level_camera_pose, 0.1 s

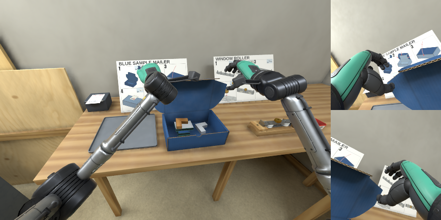R 259 182 510, -13 67 73, 6 -73 68, 66, tips 15 12 125, 21 93 126, 4 93 125, -12 87 122, -28 85 110. L -46 184 492, -9 71 70, 30 69 -66, 45, tips 15 -17 125, 24 -77 126, 6 -77 125, -10 -40 67, -21 -39 60. Base. Head 5 24. Camera 423, -1 54 84, 100 1 0
R565546378487567573506427568066t500500500i500500500m500500500r500500500l500500500 L488546373491571570530569434045t500500500i500500500m500500500r500500500l500500500 B500500500 E500500

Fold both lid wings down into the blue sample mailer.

R565546382490570571511430571054t500503500i500491500m500488500r500491500l500496500 L489546373491571570530569434045 E499500
